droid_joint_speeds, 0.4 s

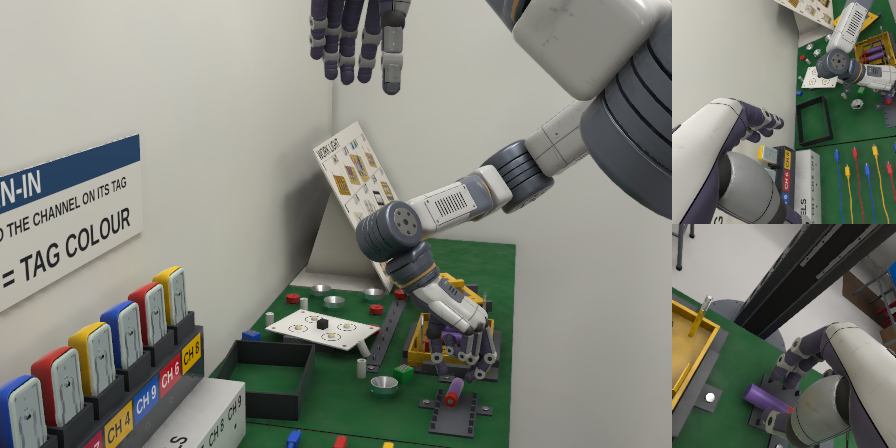R joints 45 21 -73 87 83 -100 -111, 365 -63 45, 0 0 -100, -99 10 0, 26, tips 15 26 125, 23 68 126, 6 67 125, -10 40 66, -22 39 59. L joints 76 68 -41 111 112 -91 -17, 440 270 479, 0 0 -100, -42 91 0, 96, tips 15 12 123, 21 -106 124, 4 -106 125, -13 -107 122, -28 -104 102. Torso joints 763. Base. Camera 307 1038 538, 20 -95 -25, -98 -22 2

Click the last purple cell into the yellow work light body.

[-0.05, -0.03, -0.04, -0.12, -0.06, 0.07, -0.09, 0.73, 0.000, 0.000, 0.000, 0.000, 0.000, 0.000, 0.000, 0.000, 0.000, 0.000, 0.000, 0.000, 0.000, 0.000, 0.000, 0.00, 0.00, 0.00, 0.00, 0.00, 0.00, 0.00, 0.00, 0.000, 0.000, 0.000, 0.000, 0.000, 0.000, 0.000, 0.000, 0.000, 0.000, 0.000, 0.000, 0.000, 0.000, 0.000, 0.000, 0.000, 0.000, 0.000]
